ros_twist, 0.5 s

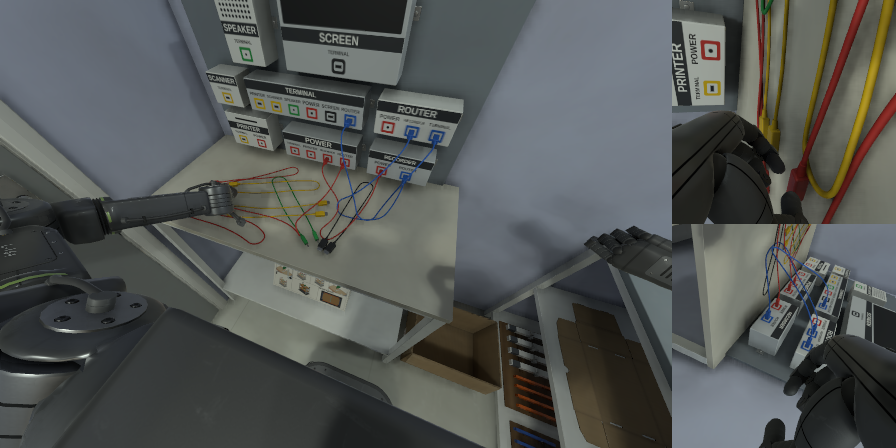R 502 -359 1056, 90 -8 -42, 9 100 0, 13, tips 15 22 90, 15 57 91, 6 36 62, -8 34 55, -18 33 50. L 455 541 863, -9 64 -76, -99 -14 0, 9, tips 14 -24 90, 14 -56 91, 5 -36 62, -8 -34 55, -18 -33 50. Base. Head 21 52. Camera 123 26 1395, 58 22 -79, 35 -94 0

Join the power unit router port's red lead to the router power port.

right_twist: {linear: {x: 0.000, y: 0.000, z: 0.000}, angular: {x: 0.00, y: 0.00, z: 0.00}}
right_gripper: {position: 0.013}
right_thumb: {thumb_x: 0.000, thumb_y: 0.000, thumb_z: 0.000}
right_index: {index_x: 0.000, index_y: 0.000, index_z: 0.000}
right_middle: {middle_x: 0.000, middle_y: 0.000, middle_z: 0.000}
right_ring: {ring_x: 0.000, ring_y: 0.000, ring_z: 0.000}
right_little: {little_x: 0.000, little_y: 0.000, little_z: 0.000}
left_twist: {linear: {x: 0.000, y: -0.001, z: -0.018}, angular: {x: 0.00, y: 0.00, z: 0.00}}
left_gripper: {position: 0.010}
left_thumb: {thumb_x: -0.001, thumb_y: 0.004, thumb_z: 0.002}
left_index: {index_x: -0.001, index_y: -0.003, index_z: 0.002}
left_middle: {middle_x: 0.000, middle_y: 0.000, middle_z: 0.000}
left_ring: {ring_x: 0.000, ring_y: 0.000, ring_z: 0.000}
left_little: {little_x: 0.000, little_y: 0.000, little_z: 0.000}
cmd_vel: {linear: {x: 0.000, y: 0.000}, angular: {z: 0.000}}
head: {pan: 0.00, tilt: 0.00}
